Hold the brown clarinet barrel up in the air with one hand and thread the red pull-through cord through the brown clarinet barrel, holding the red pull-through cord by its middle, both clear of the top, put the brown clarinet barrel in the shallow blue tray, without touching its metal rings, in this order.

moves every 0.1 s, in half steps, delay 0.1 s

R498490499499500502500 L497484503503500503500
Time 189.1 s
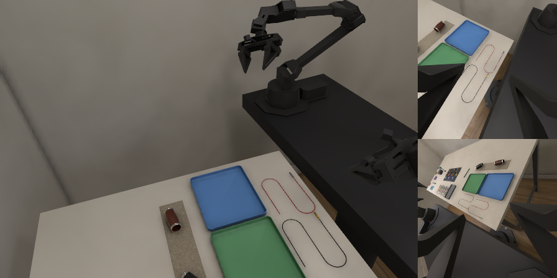C538 R530612481475559423425538554066 L574618371454573551581512557066

R488492487500496506500 L490488509
R471496469502490512500 L477492521505502504500
R450504441504480521500 L463508537505506504500
R434514413507472526500 L450524553506510502500
R420524392509468532500 L443540561506512500500
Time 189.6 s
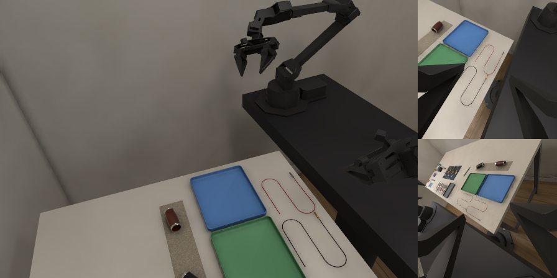C538 R525614474477560423419532549066 L571622375456573553583511554066

R412532381509466532500 L440552564505512498500
R407534378509466532500 L438554563505510498500
R404536379509468532500 L437556565505510498460
R406536380509468532500 L439556566505510498460
R408536381511466532500 L439556566505510498476
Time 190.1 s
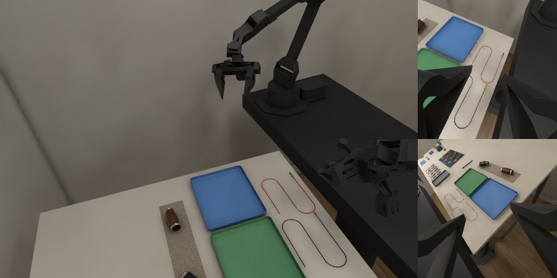C538 R507625450484563424404508527066 L560638388465574557589507545022

R410536380511466532500 L443558567506512496500
R410538380510464534481 L446560569506514496500
R411540378510464534500 L450564570504514495500
R411540378510464534500 L454564570504514495500
R414540377511464532500 L460558566503512497500
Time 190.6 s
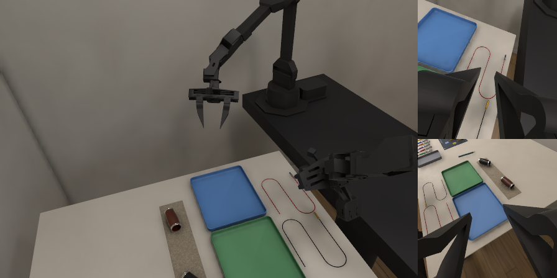C538 R492635431488567427401488505047 L552652399474576560593503537021

R416542376511462532500 L467550560505512498500
R420542377511462532500 L475536552
R421544380510462534500 L479522541
R423544381510462534500 L483508532505502504500
R423548381512462535500
